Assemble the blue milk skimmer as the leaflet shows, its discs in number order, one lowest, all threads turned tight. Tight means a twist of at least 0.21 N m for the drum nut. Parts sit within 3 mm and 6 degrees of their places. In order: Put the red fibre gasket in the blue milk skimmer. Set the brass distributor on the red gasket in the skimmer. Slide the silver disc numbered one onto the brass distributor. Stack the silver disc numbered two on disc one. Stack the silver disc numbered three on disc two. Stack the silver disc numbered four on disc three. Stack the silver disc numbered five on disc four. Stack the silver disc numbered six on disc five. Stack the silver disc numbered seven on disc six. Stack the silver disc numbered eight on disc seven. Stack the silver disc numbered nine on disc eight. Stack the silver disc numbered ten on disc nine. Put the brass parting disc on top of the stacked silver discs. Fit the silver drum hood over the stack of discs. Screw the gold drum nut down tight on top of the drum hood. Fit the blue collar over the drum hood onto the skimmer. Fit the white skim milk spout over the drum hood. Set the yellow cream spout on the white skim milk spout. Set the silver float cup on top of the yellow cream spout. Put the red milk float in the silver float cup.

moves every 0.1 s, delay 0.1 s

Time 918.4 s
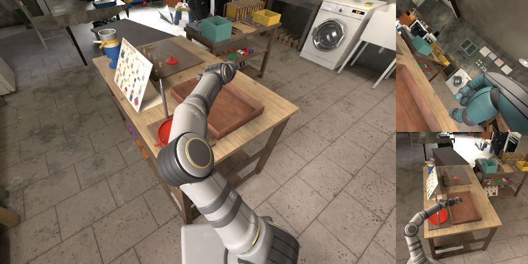C549 R530603413522588543543452576016t512525604i518553605m503554605e491573296 E494549

B504464520
B505460522
B505457523
B505454525
B506452527
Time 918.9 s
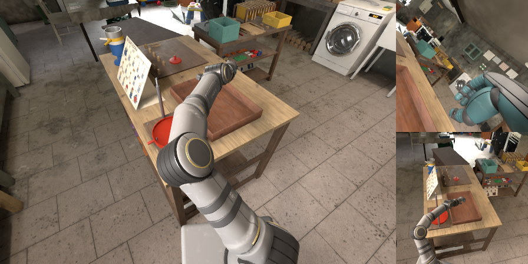C549 R530603413522588543543452576016t512525604i518553605m503554605e490573296 E494549

B507449528
B507446530
B507443531
B507441533
B508438534
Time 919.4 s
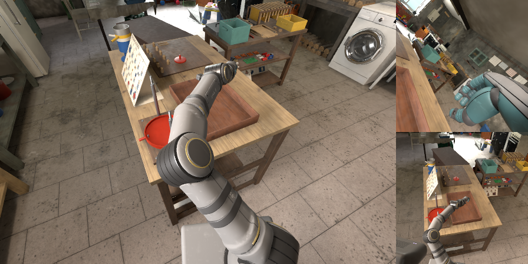C549 R530603413522588543543452576016t512525604i518553605m503554605e489573296 E494549

B508436536
B509433537
B509432538
B509430539
B509428540
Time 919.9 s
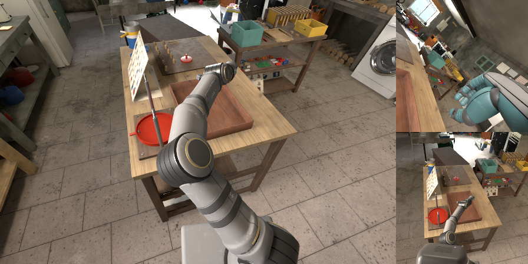C549 R530603413522588543543452576016t512525604i518553605m503554605e489573296 E494549

B510426540
B510425541
B511424542
B511422543
B511421544
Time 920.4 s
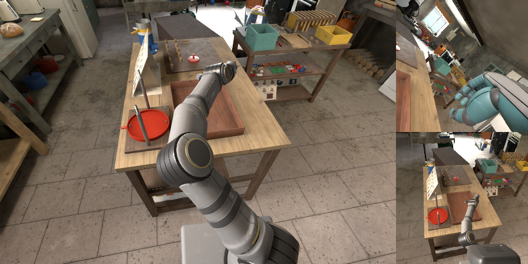C549 R530603413522588543543452576016t512525604i518553605m503554605e488573296 E494549

B511420544
B511420544
B511419545
B511419545
B511419545
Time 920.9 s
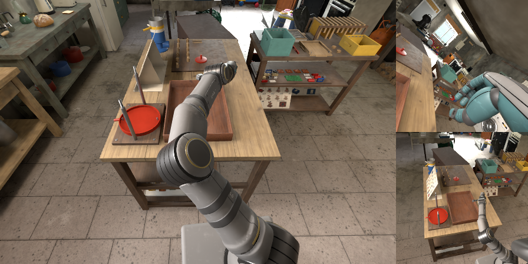C549 R530603413522588543543452576016t512525604i518553605m503554605e488573296 E494549

B511419545
B511419545
B511419545
B512419545
B511420544
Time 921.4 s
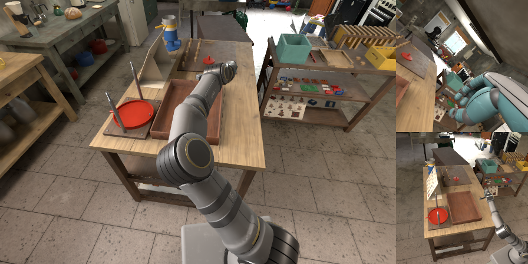C549 R530603413522588543543452576016t512525604i518553605m503554605e488573296 E494549

B511421543
B511422543
B511422543
B510424542
B510425541
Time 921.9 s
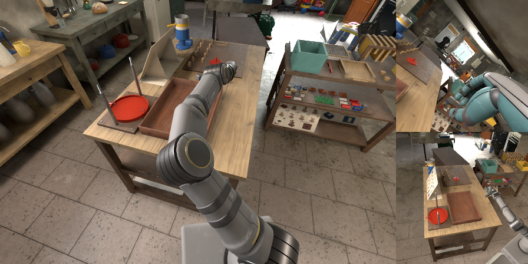C549 R530603413522588543543452576016t512525604i518553605m503554605e491573296 E494549

B510427541
B510428540
B509431539
B509433537
B508435536
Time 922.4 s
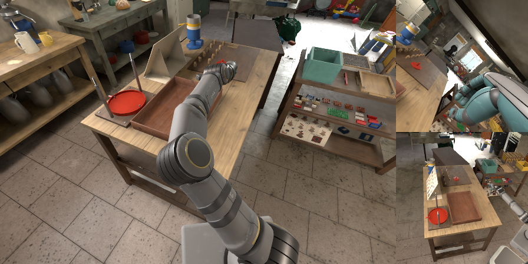C549 R530603413522588543543452576016t512525604i518553605m503554605e488573296 E494549

B508436535
B508438534
B508441532
B507444531
B506447530
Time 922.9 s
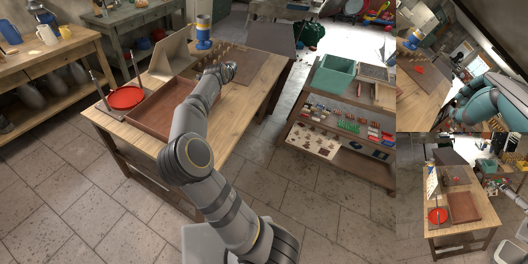C549 R530603413522588543543452576016t512525604i518553605m503554605e489573296 E494549

B506450528
B506453526
B506455524
B505458523
B504462521
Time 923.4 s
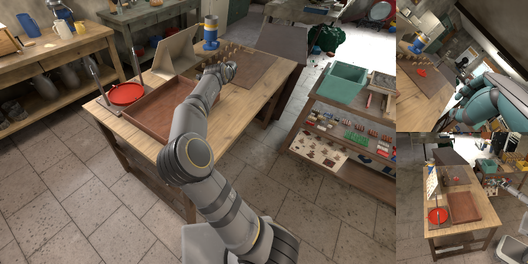C549 R530603413522588543543452576016t512525604i518553605m503554605e490573296 E494549

B504465519
B504468517
B503472516
B503476514
B502479512
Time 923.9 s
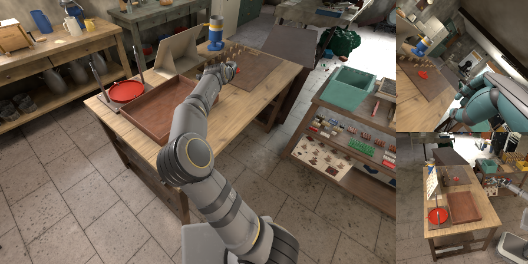C549 R530603413522588543543452576016t512525604i518553605m503554605e490573296 E494549

B502482510
B501486508
B501489506
B501493504
hold
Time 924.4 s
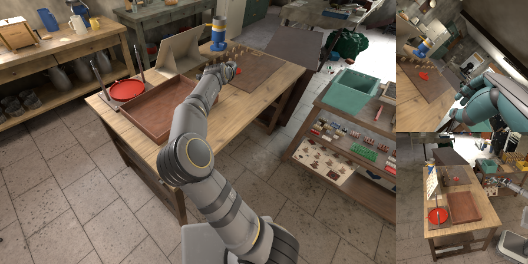C549 R530603413522588543543452576016t512525604i518553605m503554605e491573296 E494549

B502497503
B505491508
B509484515
B513476522
B518469528
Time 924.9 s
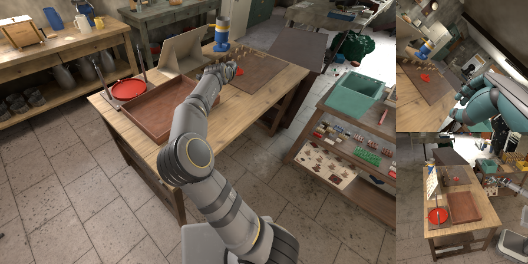C549 R530603413522588543543452576016t512525604i518553605m503554605e491573296 E494549

B522462535
B526457541
B530451546
B533447550
B536443554
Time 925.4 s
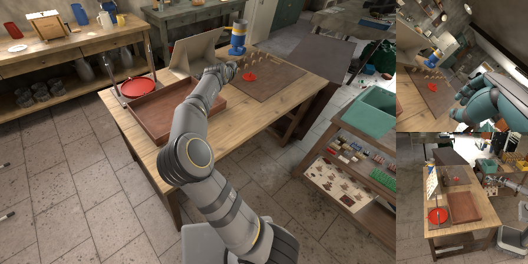C549 R530603413522588543543452576016t512525604i518553605m503554605e490573295 E494549

B538440557
B539437560
B540436561
B541435561
B540436561
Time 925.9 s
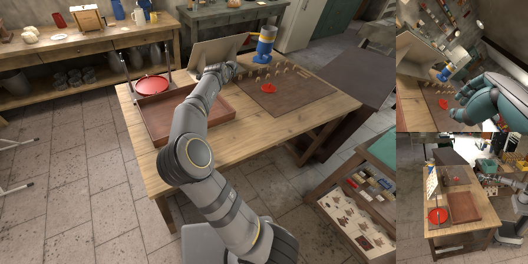C549 R530603413522588543543452576016t512525604i518553605m503554605e489573295 E494549

B539438560
B538440557
B536443554
B533446551
B530451546
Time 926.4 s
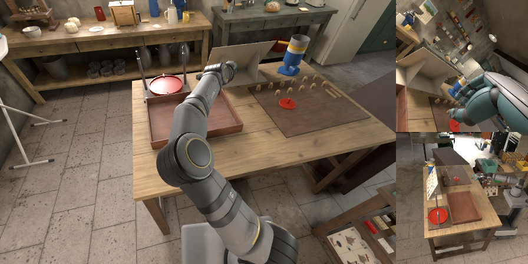C549 R530603413522588543543452576016t512525604i518553605m503554605e489573295 E494549

B526457541
B522463535
B518469529
B514476522
B509484515
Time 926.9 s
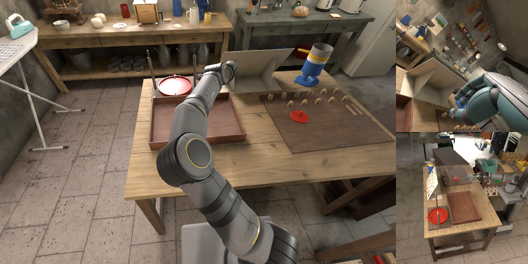C549 R530603413522588543543452576016t512525604i518553605m503554605e490573295 E494549

B505492508
hold
hold
hold
hold
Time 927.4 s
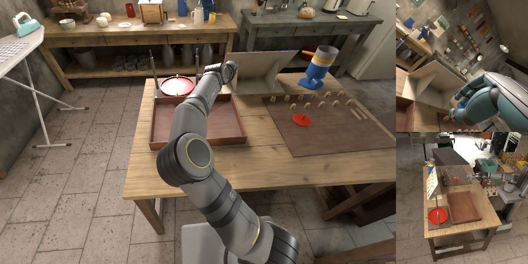C549 R530603413522588543543452576016t512525604i518553605m503554605e492573296 E494549

hold
B504499500
B515497499
B529495497
B543493495
B554491495
